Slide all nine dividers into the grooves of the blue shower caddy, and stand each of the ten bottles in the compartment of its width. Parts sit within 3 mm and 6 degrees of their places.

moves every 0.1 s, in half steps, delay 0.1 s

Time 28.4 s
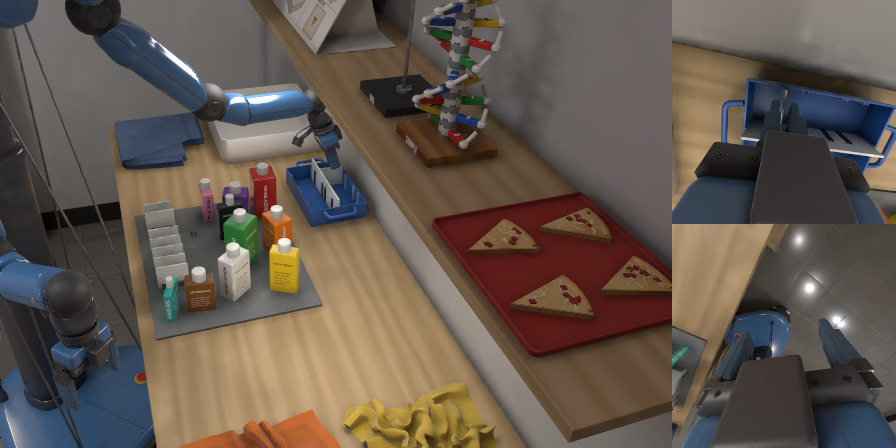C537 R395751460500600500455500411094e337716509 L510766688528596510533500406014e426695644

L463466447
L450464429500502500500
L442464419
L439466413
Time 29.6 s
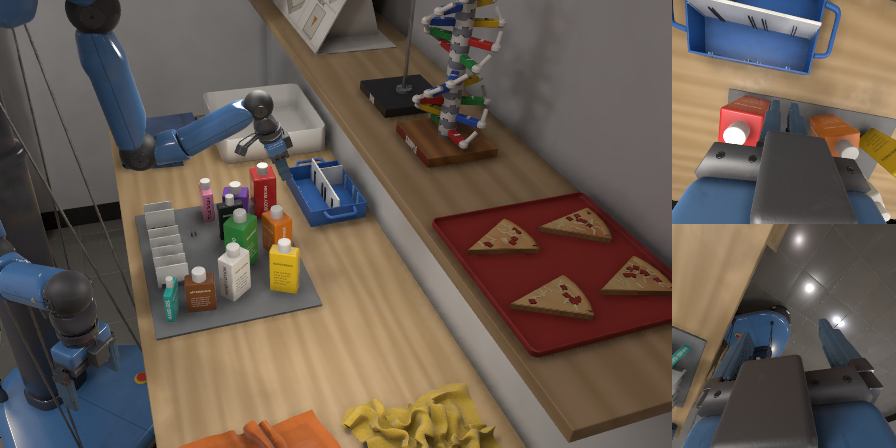C537 R395751460500600500455500411094e337716509 L474747638528595510532500405014e385717618

L428494419
L424498422
L420502424
L415506431
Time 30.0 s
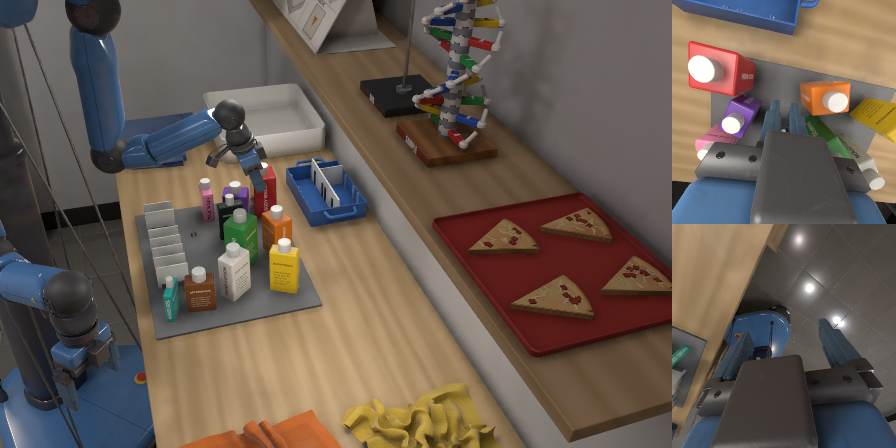C537 R395751460500600500455500411094e337716509 L458745621528595510533500405014e368718615

L409510440500502500500
L404516449
L402522460
L398526473
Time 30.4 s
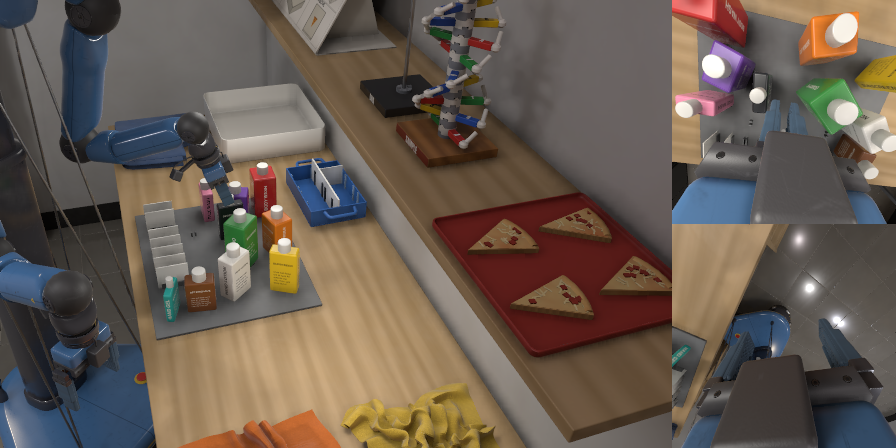C537 R395751460500600500455500411094e337716509 L437748608528595510532501405014e349714621

L395530481
L397532489
L400534495
L415532502
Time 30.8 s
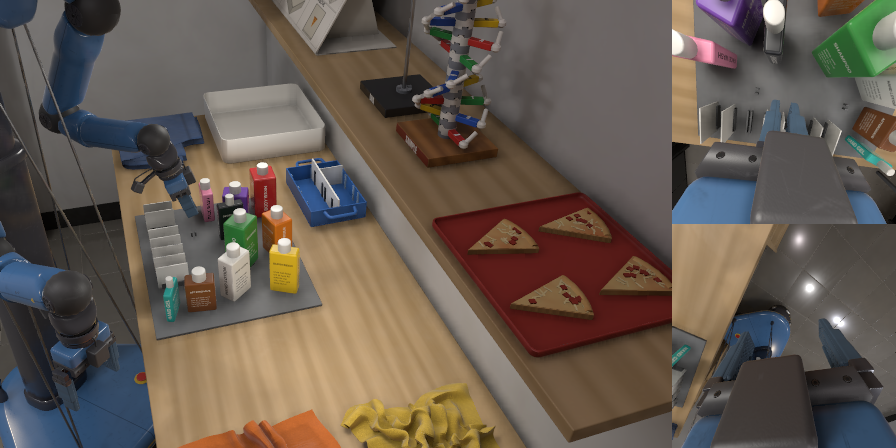C537 R395751460500600500455500411094e337716509 L414754605529595510532501405014e332704639

L428528504
L442528504
L456528505
L472522505
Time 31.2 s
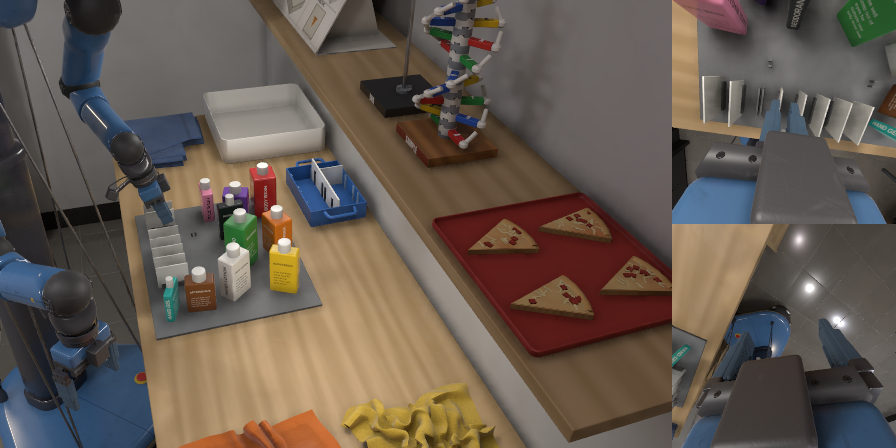C537 R395750460500600500455500411094e337716509 L400761606529595510532500405014e339694665

L486516500
L496510499
hold
hold
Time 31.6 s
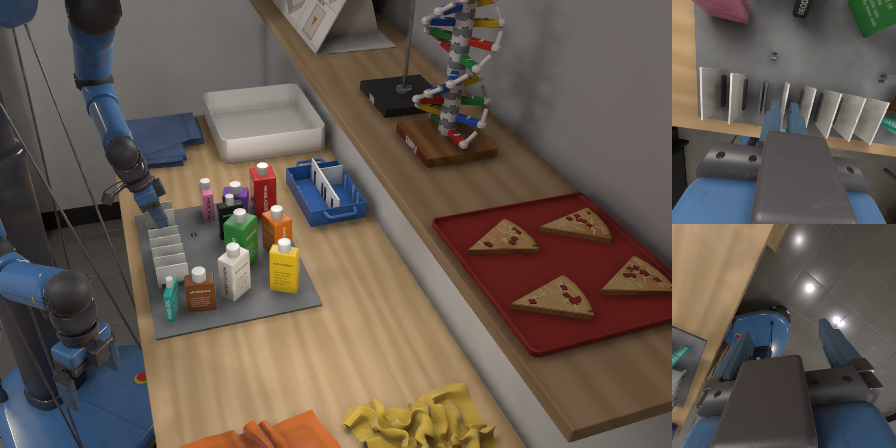C537 R395751460500600500455500411094e337716509 L397764606528595510532500405014e346693671

hold
L500500500
hold
hold
L500514500
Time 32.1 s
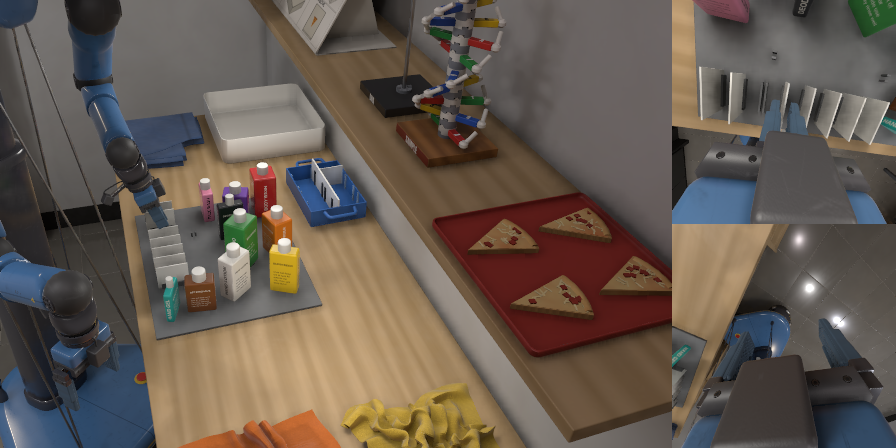C537 R395751460500600500455500411094e337716509 L397764606528595510532500405014e346693671

L502528500
L502532498
L500528500498500500486
L500518500
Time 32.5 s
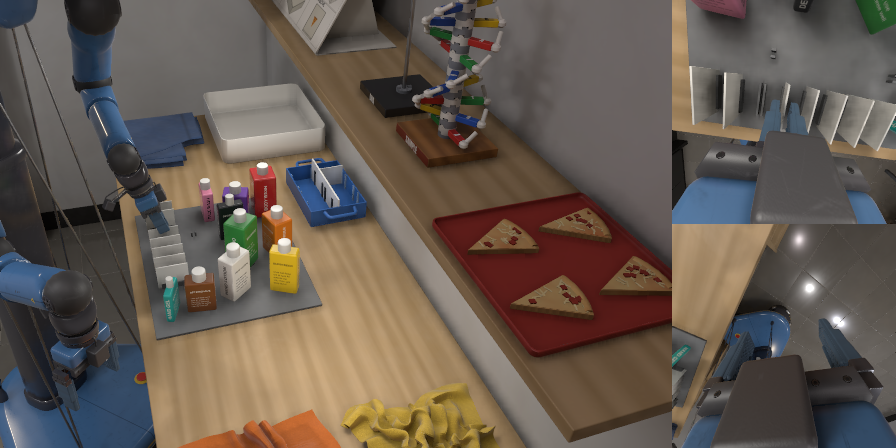C537 R395750460500600500455500411094e337716509 L397769606528595510532500405014e346694670

L500508500500500500500
hold
hold
hold
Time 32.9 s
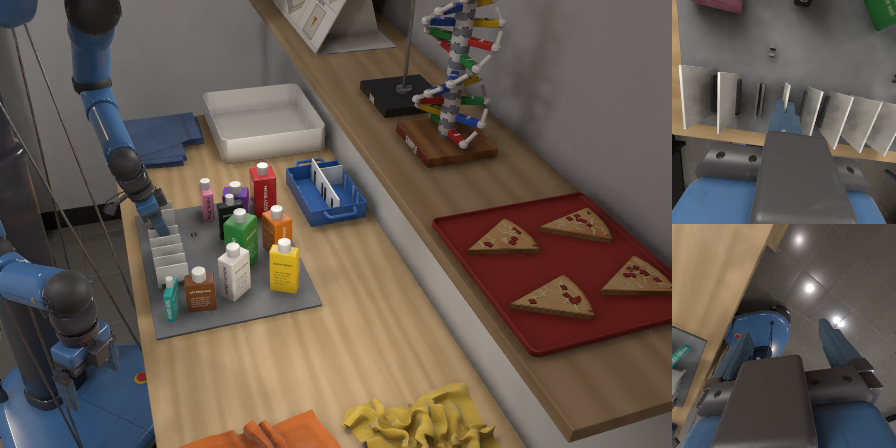C537 R395750460500600500455500411094e337716509 L397772606528595509532500405002e346694669

L500484500
L500468500
L506464499
L514466500
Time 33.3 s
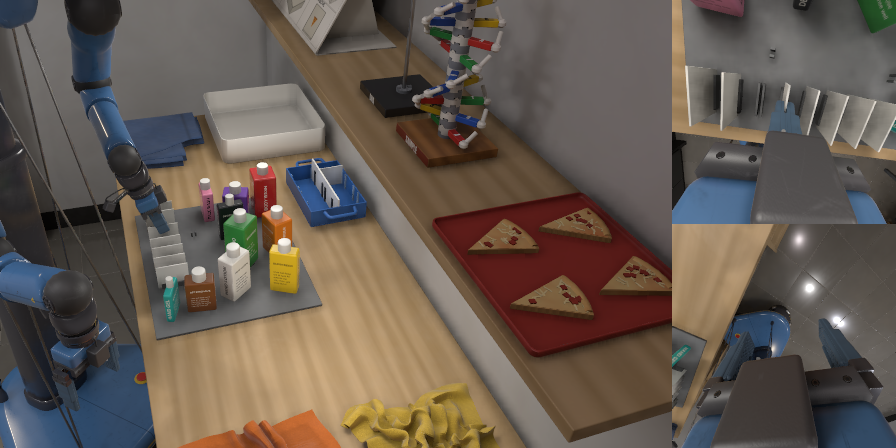C537 R395751460500600500455500411094e337716509 L397768606528596509532500405002e345694670

L532462497
L550458494
L566454493
L583448496
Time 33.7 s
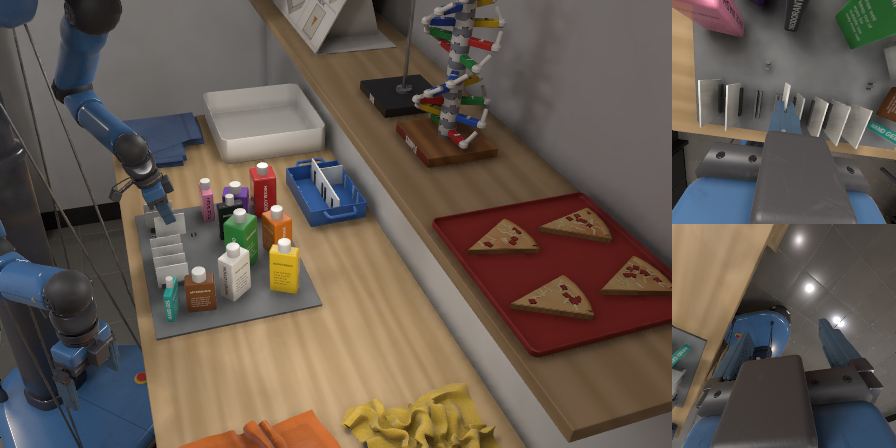C537 R395750460500600500455500411094e337716509 L404760605528596509532500405002e333696658

L594446502
L599448510
L600454518
L600460528
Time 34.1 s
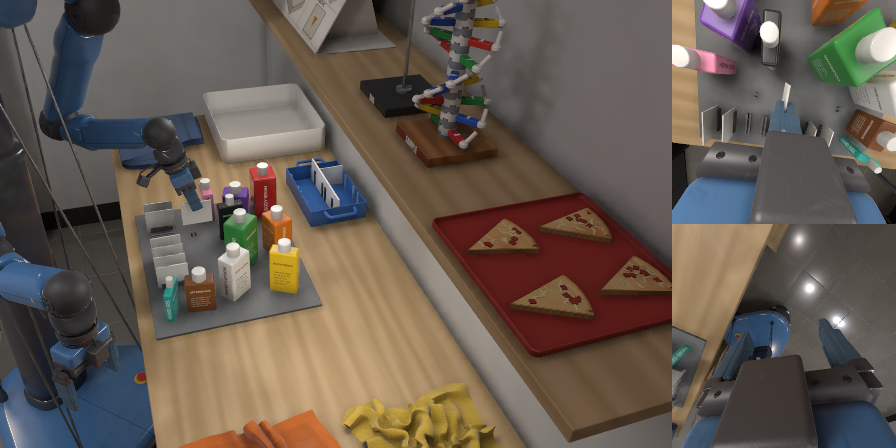C537 R395751459500600500455500411094e337716509 L424749605528596509532500405002e335708631

L599470534
L598478542
L595484549
L593490555
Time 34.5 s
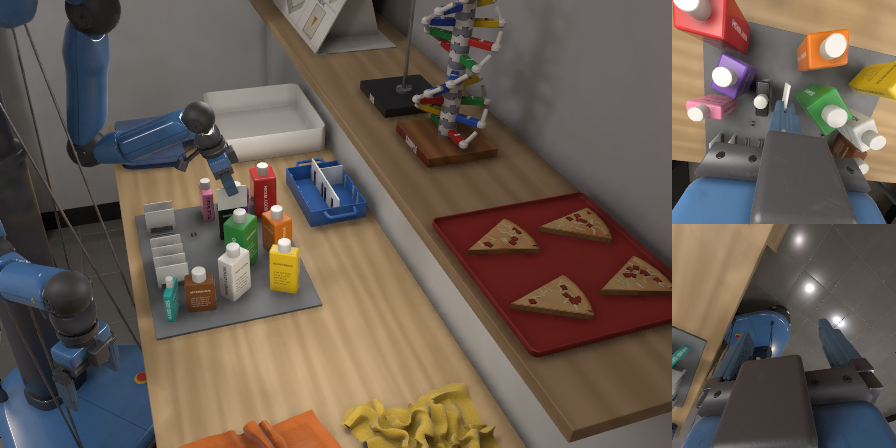C537 R395751460500600500455500411094e337716509 L446742613528596509532500405002e356716617

L592496562
L588500566
L585504569
L581508572
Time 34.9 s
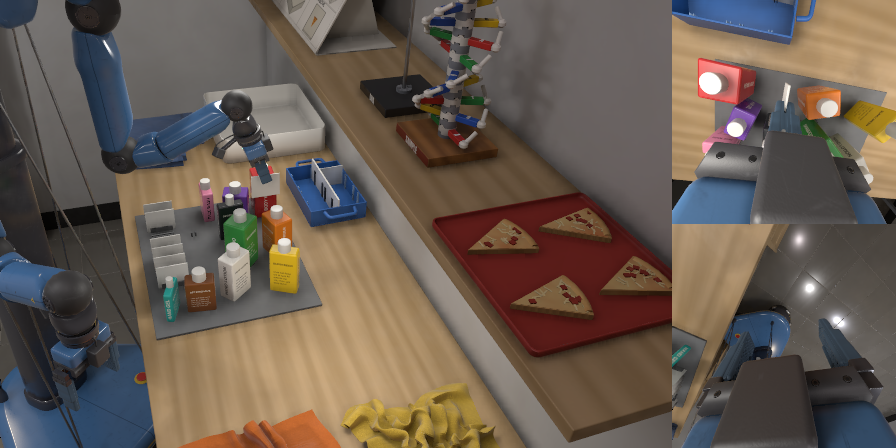C537 R395751460500600500455500411094e337716509 L466740626528596509531500405002e377718615

L579512574
L576516576502498500500
L574516577
L572518579
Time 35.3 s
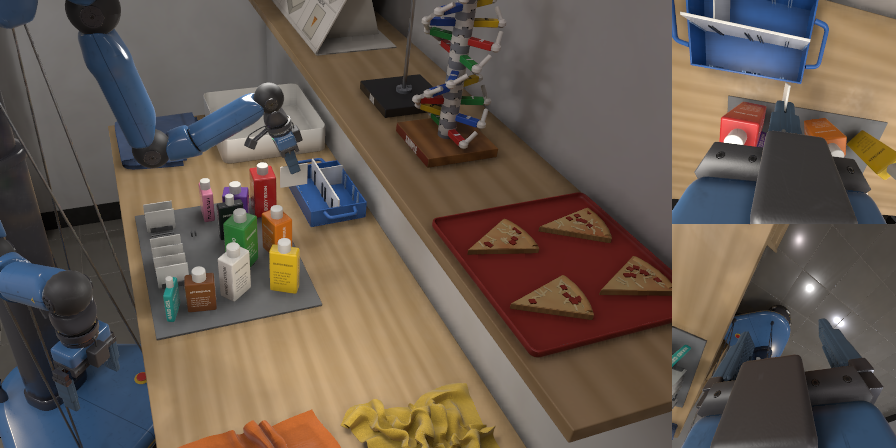C537 R395751460500600500455500411094e337716509 L484743643527596509532500405002e395715620

L569520582
L565522582
L561522583
L554522582
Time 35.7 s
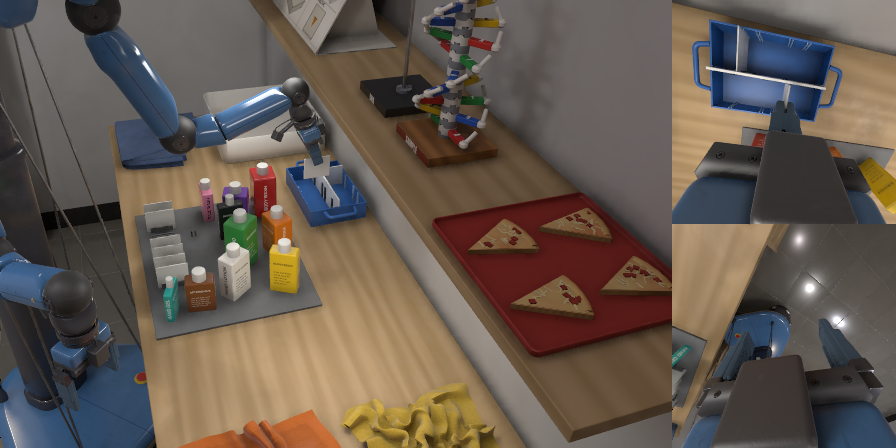C537 R395751460500600500455500411094e337716509 L499747661527596510532500405002e410709629

L543520574500498498500
L532518559
L523514539
L514510522
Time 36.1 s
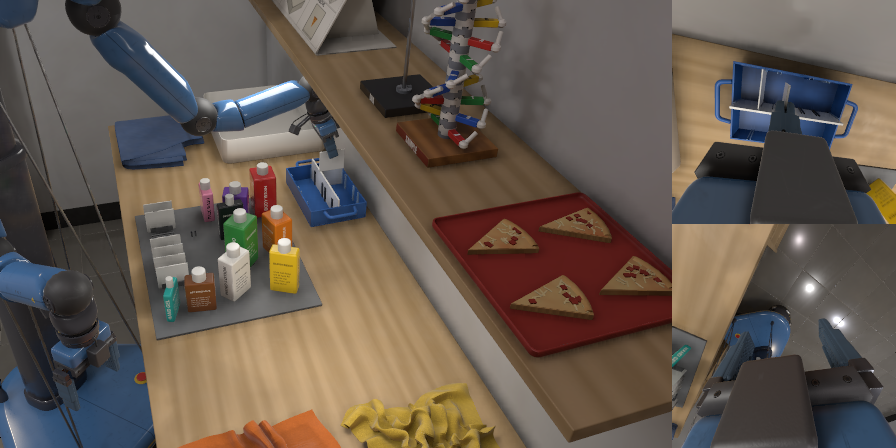C537 R395750460500600500455500411094e337716509 L509751678528596509533500406002e421701638

L506506509
L502502502
L500500500
hold
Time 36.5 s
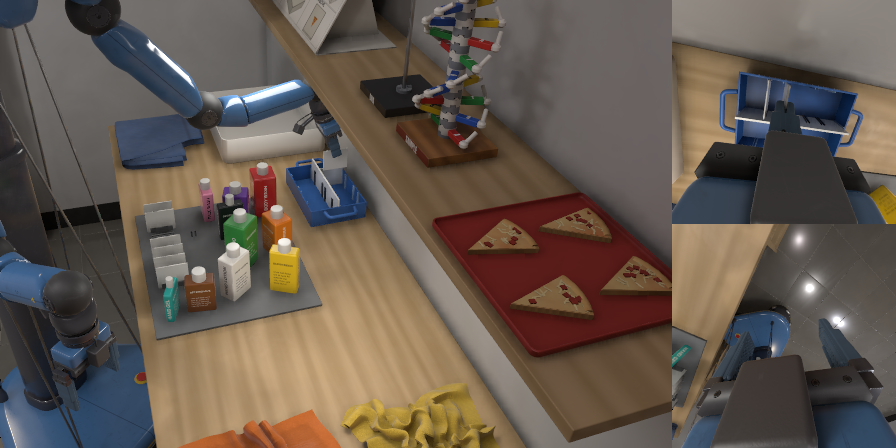C537 R395751460500600500455500411094e337716509 L511753681528595510533500406002e423699640

hold
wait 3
L500508500
L500516498
L498520498
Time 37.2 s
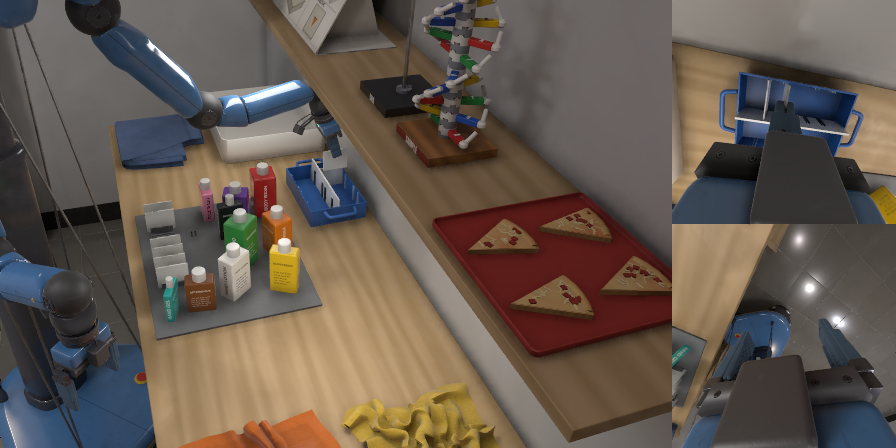C537 R395751460500600500455500411094e337716509 L511754681528595510533500406002e423699640

L494522499
L496522499
L498518498
L498518500
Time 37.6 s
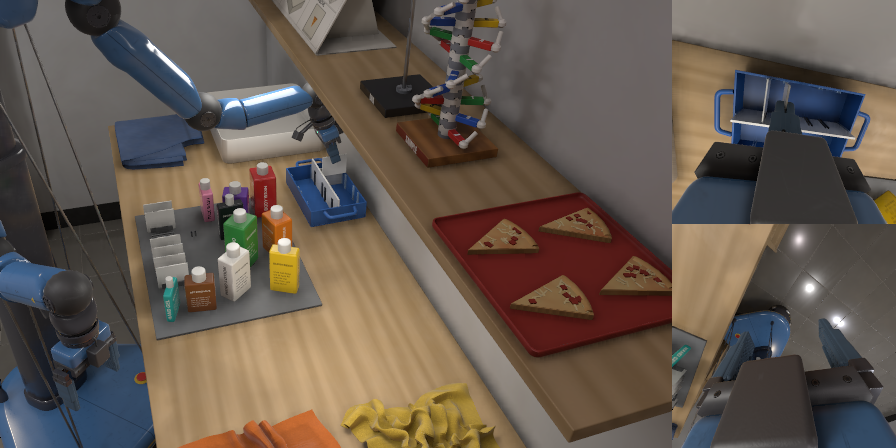C537 R395751460500600500455500411094e337716509 L511758681528595510533500406002e423699640

L498516500
L498510500
hold
hold
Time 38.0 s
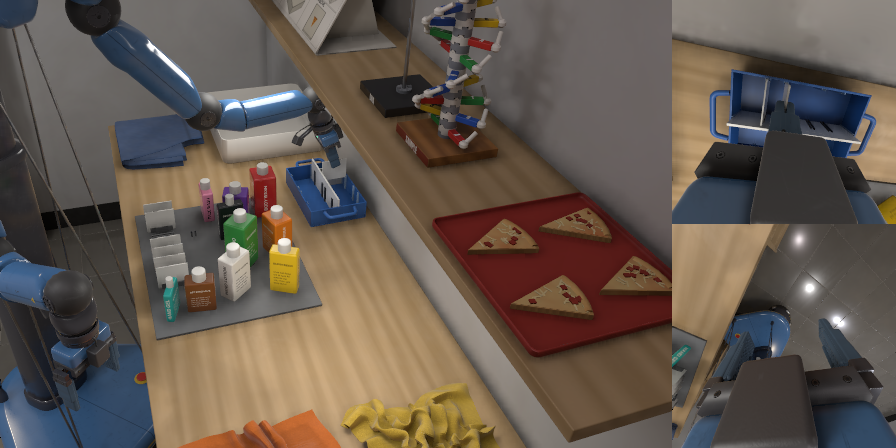C537 R395751460500600500455500411094e337716509 L511762681528595510533500406002e423699640

hold
L500514500
L500528500
L500536500
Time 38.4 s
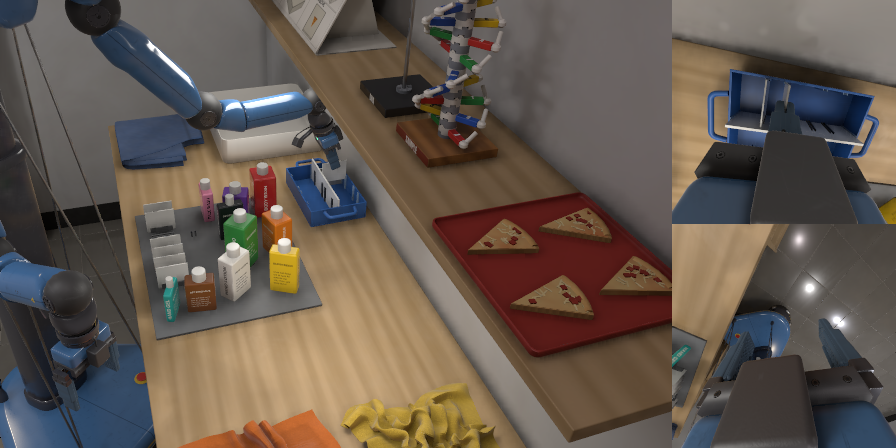C537 R395751460500600500455500411094e337716509 L511764681528595510533500406002e423699640

L500538500
L500532500
L500520500500500500512
L500508500
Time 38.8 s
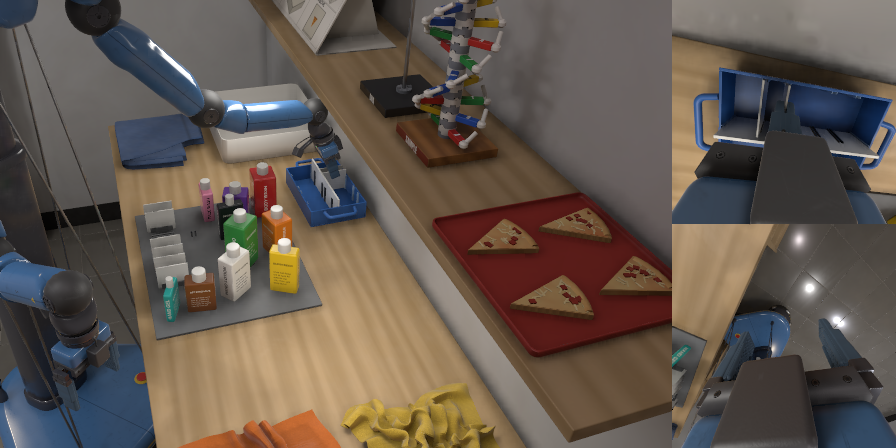C537 R395751460500600500455500411094e337716509 L511772681528596510533500406002e424697640

hold
hold
hold
hold
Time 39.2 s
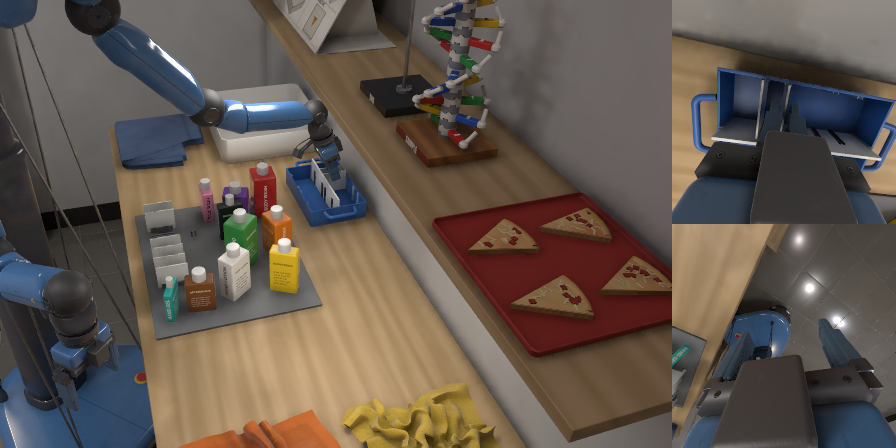C537 R395751460500600500455500411094e337716509 L511772681528596510533500406014e425697641

hold
hold
L500482500
L500466498
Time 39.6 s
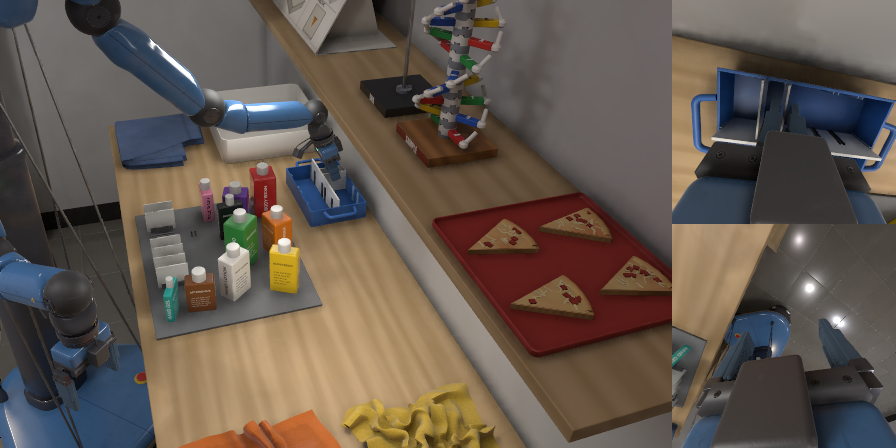C537 R395751460500600500455500411094e337716509 L511772681528596509533500406014e425697641

L497464494
L492468487
L478468465
L462468442
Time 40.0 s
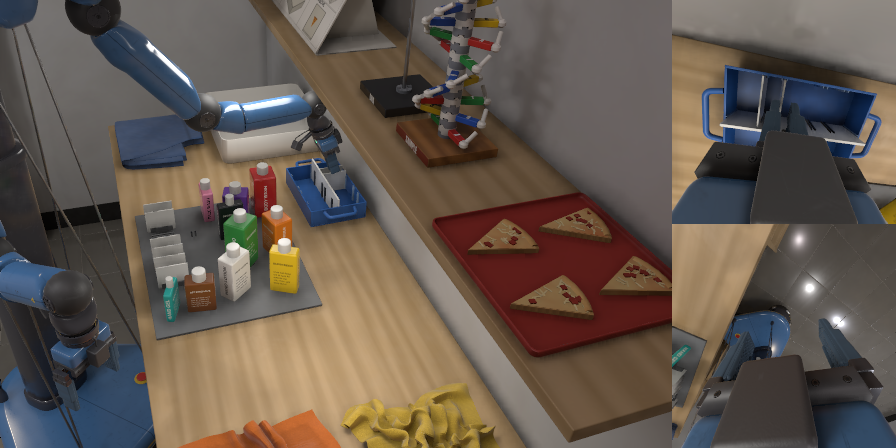C537 R395750460500600500455500411094e337716509 L510764679528595510533500406014e422699639

L451468423
L443466416500502500500
L438468411
L436472411
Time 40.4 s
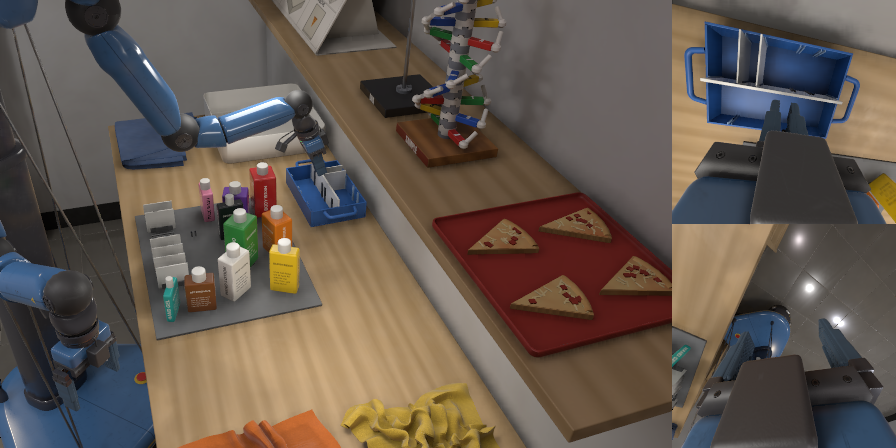C537 R395751460500600500455500411094e337716509 L498757662528595510532500405014e409709629

L437476413
L433478414
L429480415
L427484417
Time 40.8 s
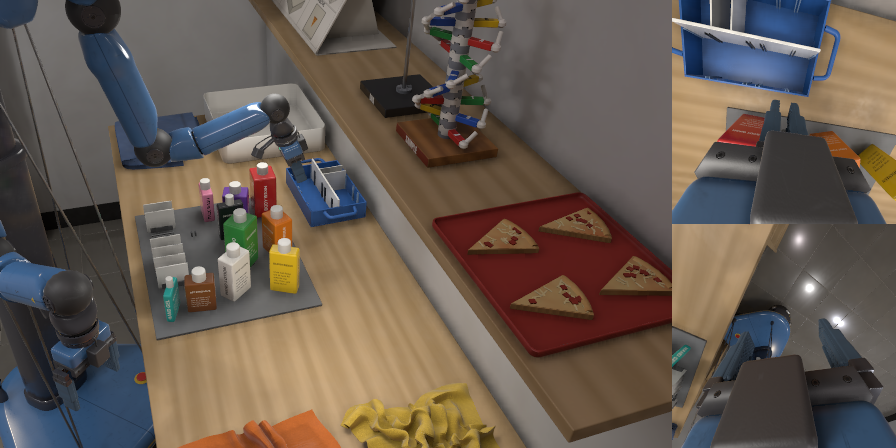C537 R395751460500600500455500411094e337716509 L484751643529595510532500405014e394715620

L424488420
L420492422
L416498425
L413502429
